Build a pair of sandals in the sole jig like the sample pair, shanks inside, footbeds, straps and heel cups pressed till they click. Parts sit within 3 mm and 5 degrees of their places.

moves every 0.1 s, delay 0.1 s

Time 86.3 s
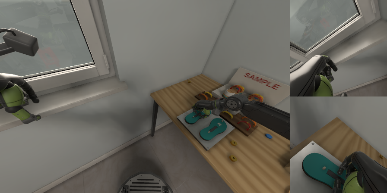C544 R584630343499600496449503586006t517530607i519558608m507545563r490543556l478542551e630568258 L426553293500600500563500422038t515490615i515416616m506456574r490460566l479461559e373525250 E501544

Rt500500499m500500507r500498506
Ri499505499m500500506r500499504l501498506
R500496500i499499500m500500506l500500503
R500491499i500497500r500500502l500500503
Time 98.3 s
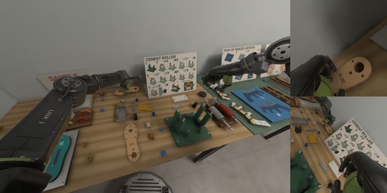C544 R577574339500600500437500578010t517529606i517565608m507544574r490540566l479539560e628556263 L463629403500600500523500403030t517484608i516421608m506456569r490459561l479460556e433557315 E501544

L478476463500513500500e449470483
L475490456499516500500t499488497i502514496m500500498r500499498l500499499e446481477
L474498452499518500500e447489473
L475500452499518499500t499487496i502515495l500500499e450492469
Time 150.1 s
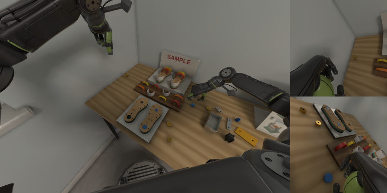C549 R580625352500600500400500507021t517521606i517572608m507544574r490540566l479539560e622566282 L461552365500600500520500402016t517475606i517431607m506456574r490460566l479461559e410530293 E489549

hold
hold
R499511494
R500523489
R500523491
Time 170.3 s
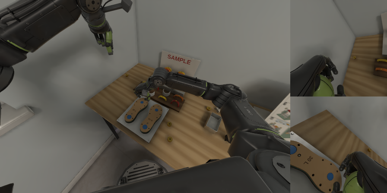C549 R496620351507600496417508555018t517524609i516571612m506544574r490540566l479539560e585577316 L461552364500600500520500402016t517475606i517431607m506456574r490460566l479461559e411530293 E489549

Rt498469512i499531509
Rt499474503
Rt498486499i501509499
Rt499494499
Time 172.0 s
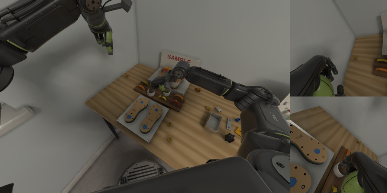C549 R521614359502600499417502555043t515507624i515587626m506544574r490540566l479540559e603572306 L461551364500600500520500402016t517475606i517431607m506456574r490460566l479461559e411530293 E489549

R523502508t500499500r501500500
R514505504501500501500i500501500
R506504501
hold
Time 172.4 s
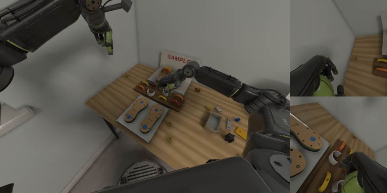C549 R531616363500600500417500555044t515507624i515587625m506544574r490540566l479539560e608572301 L461551364500600500520500402016t517475606i517431607m506456574r490460566l479461559e410530293 E489549

hold
hold
hold
R496508494500501500500
R493517490
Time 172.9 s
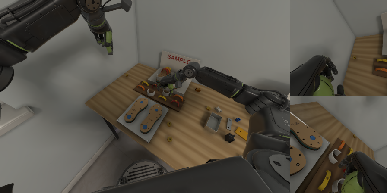C549 R531617363500600500417500556044t515506624i515587626m506544574r491540566l479539560e608572301 L461552364500600500520500402016t517475606i517431607m506456574r490460566l479461559e410530293 E489549

R495521492
R498519497
R499515499
R499510499
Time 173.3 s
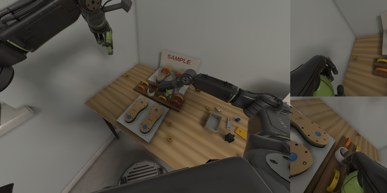C549 R530626361500600500417500556044t515506624i515587626m506544574r491540566l479539560e608575300 L461551364500600500520500402016t517475606i517431607m506456574r490460566l479461559e411530293 E489549

hold
R499500499
Rt500506500i500495500
Rt500512500i500489500
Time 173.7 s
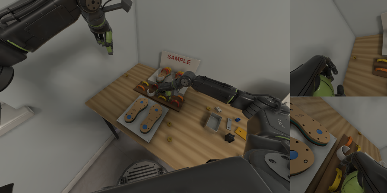C549 R530628361500600500417500556044t515507624i515587626m506544574r491540566l479539560e608576299 L461551364500600500520500402016t517475606i517431607m506456574r490460566l479461559e411530293 E489549

Ri500489500
Rt500510500i500490500
Rt501501500i501497500
Rt501506499i501493499m500500497r499500498l500501498
Rt501507499i501491499r500500497l501500497
Rt500512499i501489499m500500497l501501497
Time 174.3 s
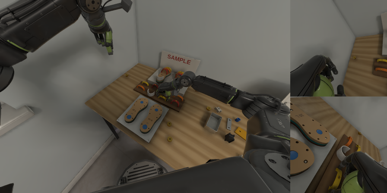C549 R530628361500600500417500556034t515512625i515580626m506544574r490540566l479539559e608576300 L461551364500600500520500402016t517475606i517431607m506456574r490460566l479461559e411530293 E489549

Rt500513499i501488499m500500497r500500497l501501497
R499497499m500500497r500500497
R499495499i501488498m500500497l500500498
R499492499m500500497r500500497l500500498e501493502
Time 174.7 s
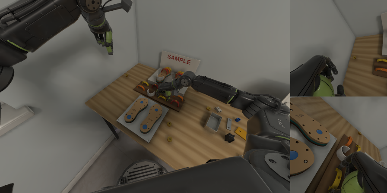C549 R530628361500600500417500556033t515513624i515579626m506544569r490540562l479540555e608576300 L461551364500600500520500402016t517475606i517431607m506456574r490460566l479461559e411530293 E489549

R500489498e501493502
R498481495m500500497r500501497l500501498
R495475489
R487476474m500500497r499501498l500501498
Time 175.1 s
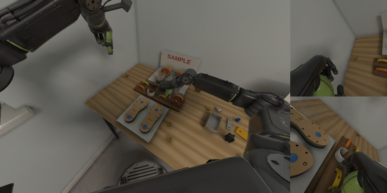C549 R530623360500600500417500556033t515513625i515579625m506544566r490541559l479540553e608573300 L461551364500600500520500402016t517475606i517431607m506456574r490460566l479461559e411529293 E489549

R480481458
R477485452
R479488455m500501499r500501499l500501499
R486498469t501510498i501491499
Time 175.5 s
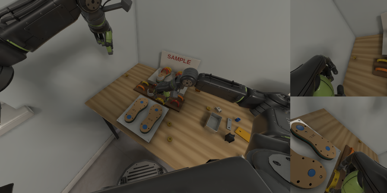C549 R522614345500600501417500556022t515520624i516571624m506544563r490541557l478541551e610571299 L461551364500600500520500402016t517475606i517431607m506456574r490460566l479461559e411529293 E489549

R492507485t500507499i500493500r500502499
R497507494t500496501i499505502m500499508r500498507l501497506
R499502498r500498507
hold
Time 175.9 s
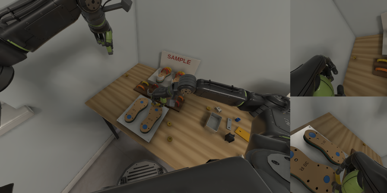C549 R518615336500600500417500556010t515529623i516564624m506544564r490542557l478541552e610573299 L461551365500600500520500402016t517475606i517431607m506456574r490460566l479461559e411529293 E489549

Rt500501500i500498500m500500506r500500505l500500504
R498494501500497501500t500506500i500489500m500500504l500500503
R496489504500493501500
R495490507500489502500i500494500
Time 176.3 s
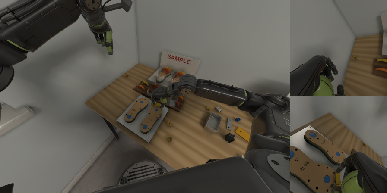C549 R518615337499600500416499555015t515525624i515567626m506543573r490540565l479539559e610572299 L461551364500600500520500402016t517475606i517431607m506456574r490460566l479461559e411530293 E489549

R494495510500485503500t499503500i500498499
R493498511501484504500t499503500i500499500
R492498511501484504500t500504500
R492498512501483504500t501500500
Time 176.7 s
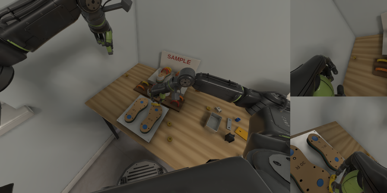C549 R516612341495600500407496536007t515530624i516561625m506543574r490540566l479539559e608572301 L461551364500600500520500402016t517475606i517431607m506456574r490460566l479461559e411530293 E489549

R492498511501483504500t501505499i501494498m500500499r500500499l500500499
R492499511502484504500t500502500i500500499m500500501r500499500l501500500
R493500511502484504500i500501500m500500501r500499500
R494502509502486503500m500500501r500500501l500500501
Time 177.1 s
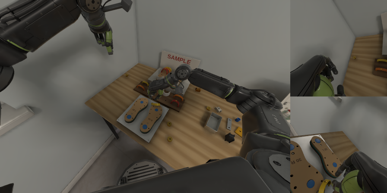C549 R512612347489599500401489512001t516534624i516557624m506543574r490540566l479539559e603575305 L461551364500600500520500402016t517475606i517431607m506456574r490460566l479461559e411529293 E489549

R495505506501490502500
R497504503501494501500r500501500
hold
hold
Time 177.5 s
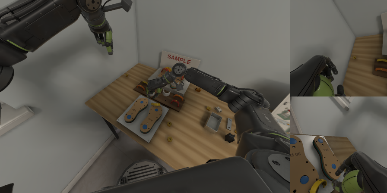C549 R510614350486599499401486496003t515533624i516560625m506543575r490540567l478539560e598577307 L461551364500600500520500402016t517475606i517431607m506456574r490460566l479461559e411529293 E489549

R501508492
R501517486499500501500
R501520488
R500518495
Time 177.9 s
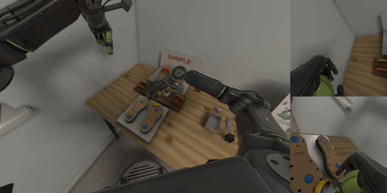C549 R511618347485599499401485496003t515533624i516560625m506543575r490540566l478539560e600579306 L461551364500600500520500402016t517475606i517431607m506456574r490460566l479461559e411529293 E489549

R499514498
R499510499e499501500
hold
R500500499
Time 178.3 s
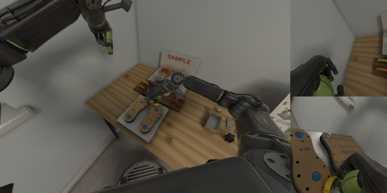C549 R511625346485599498401485496003t515533624i516560625m506543575r490540566l478539560e600581304 L461551364500600500520500402016t517475606i517431607m506456574r490460566l479461559e411529293 E489549

hold
Rt500505500i500496500
hold
Ri501495500
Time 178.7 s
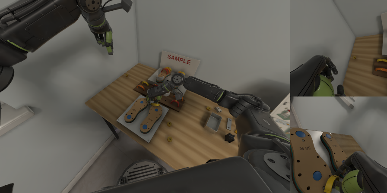C549 R511625346485599499401485496000t515535624i516558625m506543575r490540566l478539560e600581304 L461552364500600500520500402016t517475606i517431607m506456574r490460566l479461559e411530293 E489549

Rt500504500i501495500
Rt500504500i501495500
Rt500504500i499500500
Rt500502499i500496499m500500499
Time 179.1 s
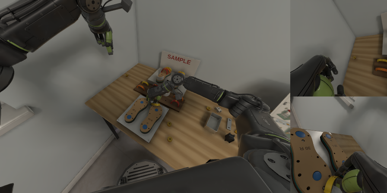C549 R511625346485599499401485496000t515539625i516555626m506543575r490540566l478539560e600581304 L461552364500600500520500402016t517475606i517431607m506456574r490460566l479461559e411530293 E489549

Rt500506498i501492497m500500498r500500498l501500498
Rt501510496i503487495m500500497r500500497l501500497
Rt501511496i502487495m500500497
Rt501512496m500500497r500500497l501500497
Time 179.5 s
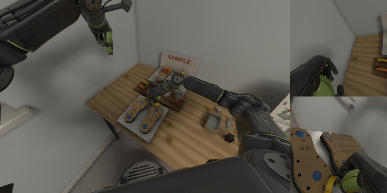C549 R511625346485599499401485496000t515540624i517554626m506544572r490540564l479539558e600581304 L461552364500600500520500402016t517475606i517431607m506456574r490460566l479461559e411530293 E489549

Rm500500497r500500497
R500498499m500500497l500500498
R500496499m500500497r500500497l500500498
R499489499
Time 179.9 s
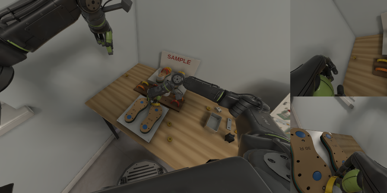C549 R511625346485599499401485496000t515540624i516554626m506544569r490540561l479539555e600581304 L461552364500600500520500402016t517475606i517431607m506456574r490460566l479461559e411530293 E489549

R499479499m500500497r500501497l500501498
R490477503504500499500
R475483509510501498500
R462491513514502498500m500501497r499501498l500501498
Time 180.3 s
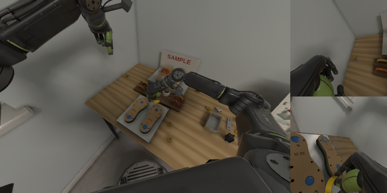C549 R508618348486599503401486495000t515540624i516554626m506544566r490541558l479540553e599579306 L461551364500600500520500402016t517475606i517431607m506456574r490460566l479461559e410530293 E489549

R457495516516502498500
R456497517517502498500
R456497516517502498500t502511496r500501499l500501499
R456497516518502498500
